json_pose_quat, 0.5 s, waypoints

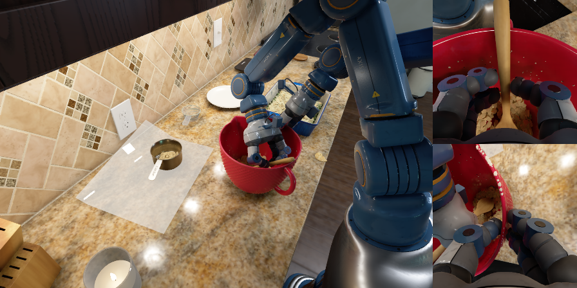R 166 430 1058, -31 41 -86, 92 -9 -38, 1, tips 0 -13 116, 15 11 120, -15 11 120. L 36 409 1027, -50 -60 -63, -84 53 15, 13, tips 0 18 108, 15 -17 109, -15 -17 109. Camera -435 306 1491, 65 37 -66, 50 -86 1
{"right": {"position": [0.166, 0.430, 1.058], "rotation": [0.266, -0.739, -0.619, -0.010], "gripper": 0.001, "thumb": [0.000, -0.013, 0.116], "index": [0.015, 0.011, 0.120], "middle": [-0.015, 0.011, 0.120]}, "left": {"position": [0.036, 0.409, 1.027], "rotation": [0.407, 0.464, -0.774, 0.144], "gripper": 0.013, "thumb": [0.000, 0.018, 0.108], "index": [0.015, -0.017, 0.109], "middle": [-0.015, -0.017, 0.109]}}

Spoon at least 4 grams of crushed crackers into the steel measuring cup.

{"right": {"rotation": [0.267, -0.739, -0.619, -0.010], "gripper": 0.000, "thumb": [0.000, -0.007, 0.113], "index": [0.016, 0.008, 0.119], "middle": [-0.015, 0.008, 0.119]}, "left": {"gripper": 0.000, "thumb": [0.000, 0.013, 0.105], "index": [0.015, -0.013, 0.107], "middle": [-0.015, -0.013, 0.107]}}
